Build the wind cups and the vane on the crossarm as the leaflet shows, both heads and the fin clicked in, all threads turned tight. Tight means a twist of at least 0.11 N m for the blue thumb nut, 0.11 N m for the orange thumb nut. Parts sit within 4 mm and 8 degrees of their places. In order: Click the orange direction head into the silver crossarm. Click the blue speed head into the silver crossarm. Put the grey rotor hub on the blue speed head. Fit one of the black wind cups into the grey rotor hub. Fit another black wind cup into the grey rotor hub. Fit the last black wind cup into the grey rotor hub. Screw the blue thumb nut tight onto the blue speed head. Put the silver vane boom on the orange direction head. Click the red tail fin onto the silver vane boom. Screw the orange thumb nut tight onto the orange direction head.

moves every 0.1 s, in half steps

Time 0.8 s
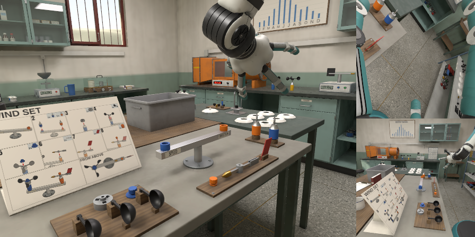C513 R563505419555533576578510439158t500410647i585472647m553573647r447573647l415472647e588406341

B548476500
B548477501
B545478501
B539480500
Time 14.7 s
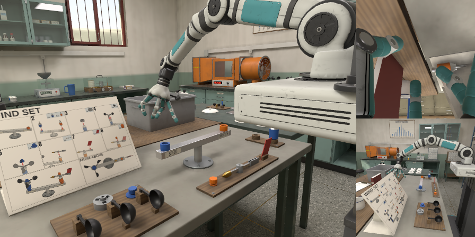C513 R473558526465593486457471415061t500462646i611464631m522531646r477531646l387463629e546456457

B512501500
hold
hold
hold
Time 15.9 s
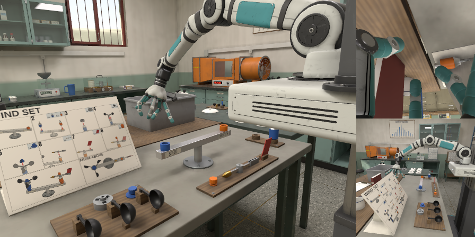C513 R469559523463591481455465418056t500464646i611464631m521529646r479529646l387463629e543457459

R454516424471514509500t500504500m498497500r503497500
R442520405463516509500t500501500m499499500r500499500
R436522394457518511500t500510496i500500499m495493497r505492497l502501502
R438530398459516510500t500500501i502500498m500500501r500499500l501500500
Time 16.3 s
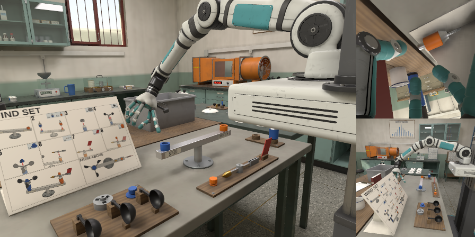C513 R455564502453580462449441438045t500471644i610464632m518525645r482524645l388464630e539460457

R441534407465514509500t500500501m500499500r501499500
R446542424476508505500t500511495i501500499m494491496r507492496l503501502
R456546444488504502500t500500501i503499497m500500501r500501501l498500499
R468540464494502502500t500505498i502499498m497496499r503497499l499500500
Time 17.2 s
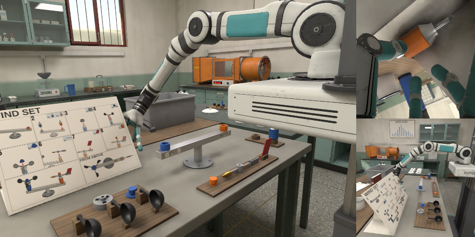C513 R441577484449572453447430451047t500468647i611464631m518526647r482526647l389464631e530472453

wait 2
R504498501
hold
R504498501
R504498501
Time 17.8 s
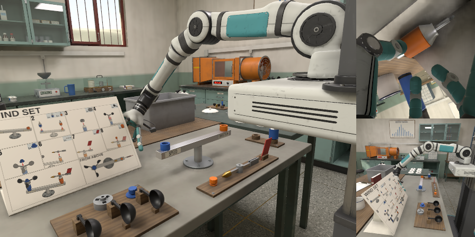C513 R441577485449572453447430451047t500468647i611464631m518526647r482526647l389464631e530472453

hold
hold
R498506492
R490514486
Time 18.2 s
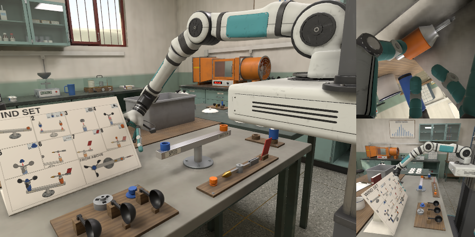C513 R441578484449572453447430451047t500468647i611464631m518526647r482526647l389464631e530472453

R484522482
R483526480
R486524481
R488518487
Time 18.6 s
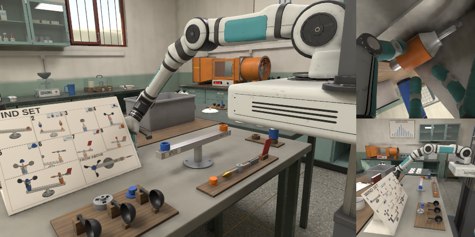C513 R437584480449572453447430451047t500468647i611464631m518526647r482526647l389464631e528477452

R491514490
R495510491
R498504494
hold
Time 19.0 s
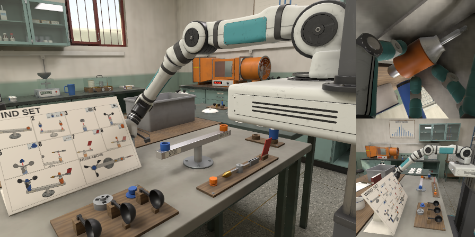C513 R435586478449572453447430451047t500468647i611464631m518526647r482526647l389464631e526480451

hold
Rt500503500i501500499m499498500r501498500
Rt500506500m497495500r503495500
hold
Rt500506500i502499498m497495500r503496500
Rt500506500m496495500r503496500
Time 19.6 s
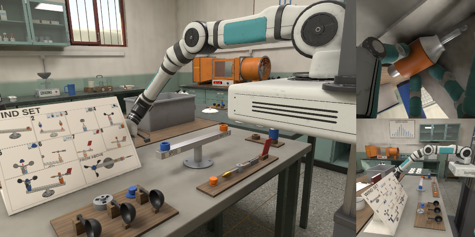C513 R435586478449572453447430451037t500474647i610464632m516522647r484522647l389464631e526480451

Rt500502499m498498499r502498499
Rt500505497i500500499m496494497r504495497l500500499
Ri498501502l502501501
Rt500507497i497501503m496493497r504494497l502501502
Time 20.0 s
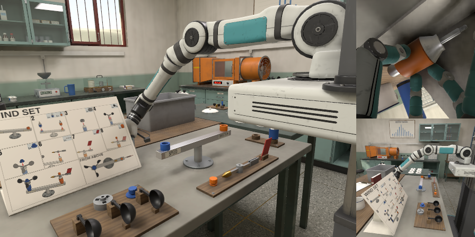C513 R435586478449572453447430451035t500476647i609464633m515521647r486521647l392465633e526480451

Rt500508497i498501502m495493497r504493497l502500501
R504498501t500509497i497501502m495492496l501500501
R507498504t500509496i496501503r505492496l502501502
R513496509t500510496i496501503m494491495r505491496l505502504
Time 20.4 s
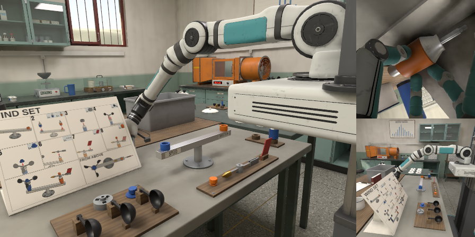C513 R436586479449572453447430451033t500477646i605466636m514521647r486521647l394465635e527480451

R519496513i494502504m494490495r506490496l504501503
R521498514t500504498i494502504m496493497r503493497l503501502
R521502513t500499501i497501502m499497499r501497499
R516504510t500497501i498501501
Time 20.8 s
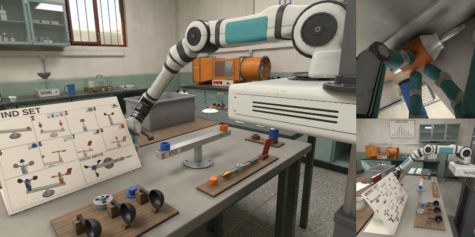C513 R439585482448571453448430452021t500484643i600467640m511516645r489516645l398467639e529479453

R509502503i500501500m500499500
Ri501500499
hold
Ri502499499
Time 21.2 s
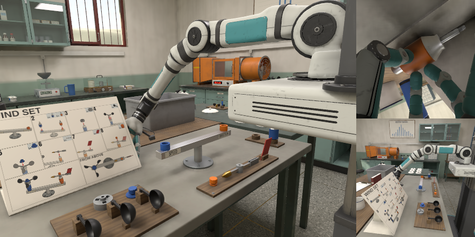C513 R440585483448571453447430452023t500482644i600468639m511517645r489517645l398467638e529479453

R504500499501498498500l499500499
R504494499t500496501i504499497m502501500r498502500l497499497
R501486498505498494500t500489502i508497494m506507501r494507501l492497494
R496482495514498479500t500485502i511496491m508510501r492510501l490496492
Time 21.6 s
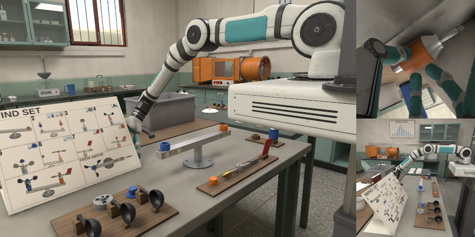C513 R440584483451573453446432450029t500478645i604466636m513518645r487519645l395466636e529478453

R491480492524496468500m507509501r493509501l492497493
R489484493522496470500
R493488496516498476500
R499494498509498487500l497499497
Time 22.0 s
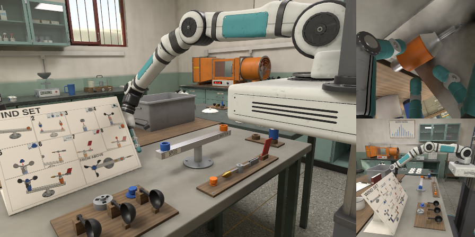C513 R438581482470589465435454440051t500467646i613463629m520527646r480527646l390464632e524473447

hold
hold
hold
hold
R498504494499502502500
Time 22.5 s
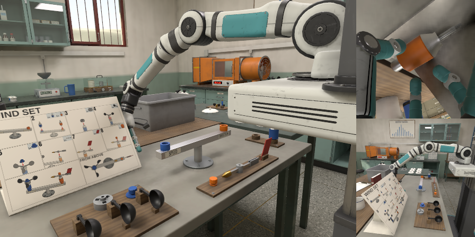C513 R438582482471589465435455439051t500466646i613463629m520527646r480527646l388463630e523473446

R495512491497502503500
R495516489497500503500
R495516489
R495514491
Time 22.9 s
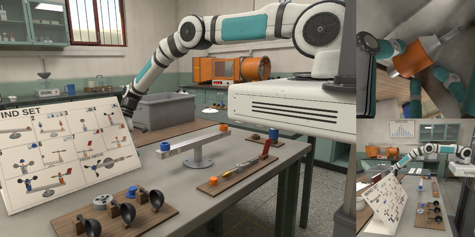C513 R436585480469588464435453440051t500466646i613463629m520527646r480527646l388463630e523476446

R498512494
R501506496
hold
R502496499
Rt500501500m500499500r500499500l499500499
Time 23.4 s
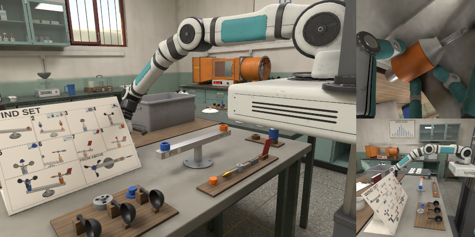C513 R436587479469588464435453440051t500467646i613463629m520527646r480527646l388463630e522478446

Rt500505500m497496500r502497500
Rt500508500m495494500r505494500
Rt500504500m494492500r506492500
Rt500499500m500501500r503497500
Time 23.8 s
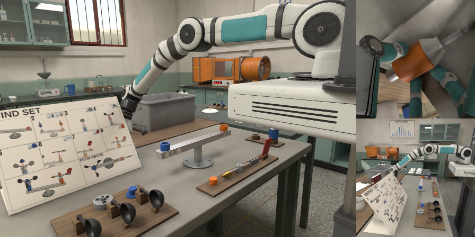C513 R436587479469588464435453440042t500470647i613463629m516523647r483523647l390464631e522478446

Rt500509496i499500501m496494497r503494497l499500499
Rt500521490i496501503m492487492r507488493l502501501
Rt500528484i493502506m488481488r511482488l505502504
Rt500526485i494502505l506502505
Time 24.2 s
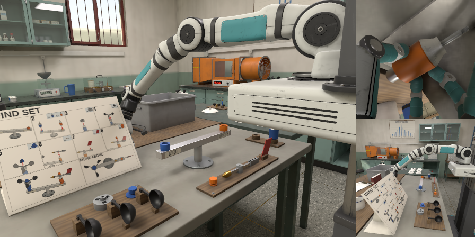C513 R436587479469588464435453440038t500473646i608465633m515523646r486523645l396466637e522478446

Ri494502505m489481489r510481489l504501503
R504496501t500525486i494502505m490480489l502500501
R510490505i494502505l501500501
R516486510i494502504m491480489r508481490
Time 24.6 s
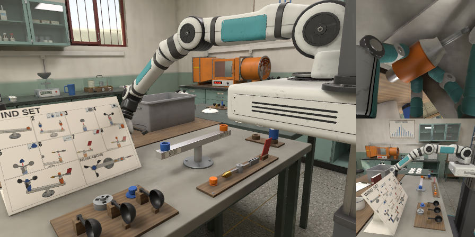C513 R437586480469588464435453440038t500473646i601467639m514523646r486523645l401468641e522477446

R521488514i497501502l499500499
R524492516
R516492512i498501501m491479489l501500500
Rm492479489r507480490l503501502
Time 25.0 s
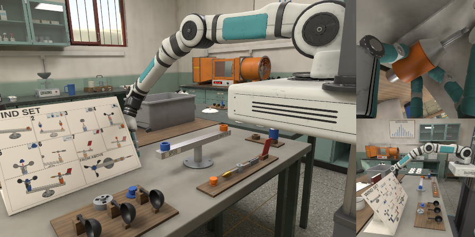C513 R440585483469588464435453440038t500473646i598468641m514522646r486523645l401468640e524475448

Ri497501502l505502503
Ri497501502
R504496501
R512496507502500499500
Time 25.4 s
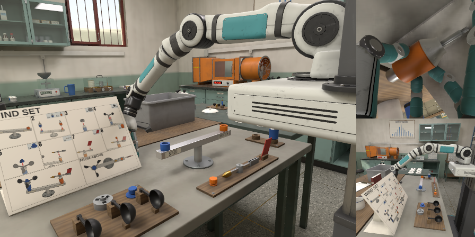C513 R440585483469588464435453440038t500473646i595469643m514522646r486522645l406470643e524475448

R524494516505500496500m493478489r506480490l502501501
R540490528510500491500
R551488537516500485500
R556492539523500474500r506479490l502500501
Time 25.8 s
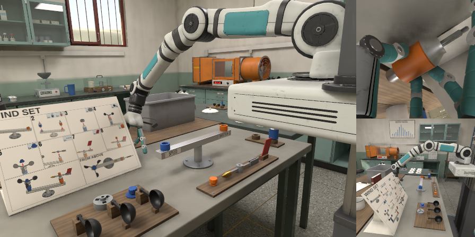C513 R449584490477594473431465436037t500473646i594469643m514522646r486522645l407470644e526470449

R555498536531500465500
R545504530533500465500
R536508522530500468500m494478489r505479490
R523512514519500480500
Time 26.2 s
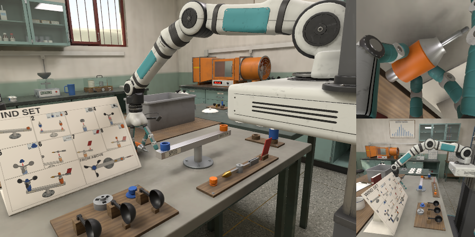C513 R459586497501600495427497432037t500473646i594469643m514522646r485522645l409470644e524467445

R510516505510500491500t500520490m493485492r504484493
Rt500507497m499494498r501494498
Rt500499500m501500500r500501500
Rm501501500
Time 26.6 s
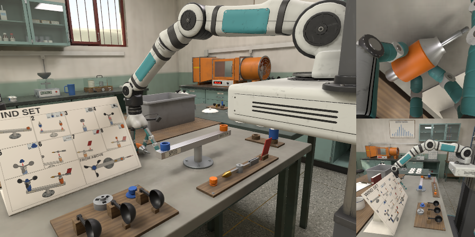C513 R459588497503600497427500432040t500471646i594469643m515523646r485523646l409470644e523468445

Rr499501500
Rt500500499m501501500
Rt500498500m502502500r498502500
Rt500495500i506498496m505505500r496504500l493498496
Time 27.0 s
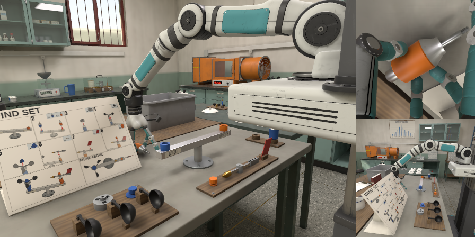C513 R459588497503600497427500432044t500469646i594469643m516525646r484525646l409470644e523469445

R502500499t500494500i510497493r495504500l487496492
Rt500496501i514496490m503503501r496503501l484495489
R504498499501500502500l486496490
R504498499509500510500i509497493l491497492
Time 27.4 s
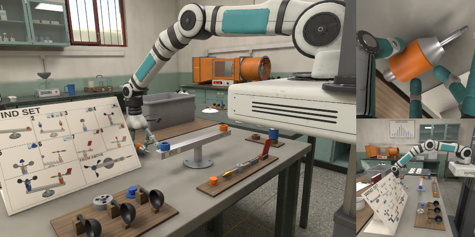C513 R459589497502600498427500432055t500464647i608465634m520529647r480528646l392465633e523468445

R506500498520500519500t500501500i505498495l494498495
R505500496524500524500
R505500494522500523500i504499496
R505498496512500513500i504499496
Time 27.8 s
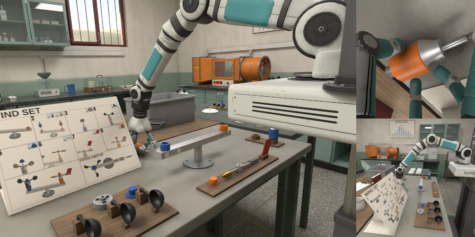C513 R459589497487598513427499432054t500465647i609465633m520529647r479529647l387463629e525457442

R504498499506500505500i504499496
hold
hold
Rt500502500i503499497m499498500r501499500
Rt500506500m497495500r503496500
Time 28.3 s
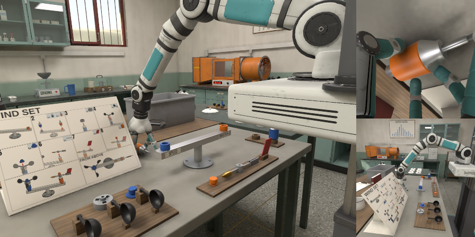C513 R459589497485598515427500432054t500465647i610465632m520528647r480528647l388463630e525456442

Rt500509500m495492500r505493500
Rt500506500m497495500r506491500
Rt500500499m500499500r503496500
Rt500510495m495493496r504494496
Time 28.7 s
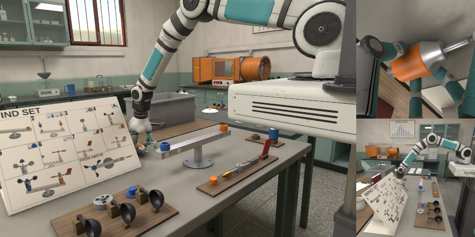C513 R459589497485598515427500432043t500470648i610465632m517524648r483523648l388463630e525456442

Rt500527485i500500499m486481488r512483488l503501502
Rt500540473i497501502m480471479r519473479l506502505
R502494499t500541469i495501504m479469476r520470477l506502505
R502482501i496501504m481468476r518470478l506502505
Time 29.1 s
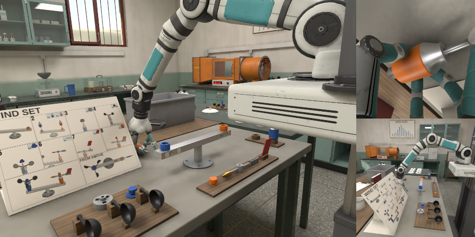C513 R460589497485598515427500432038t500473646i604466637m514523646r487523645l392465634e525456442

R505468503t500539470i497501502r516470478l506502505
R510444505m482467476r516469478l506502505
R515420508i496501503m483467476l506502504
R529410514i495502503r515469478l506502504
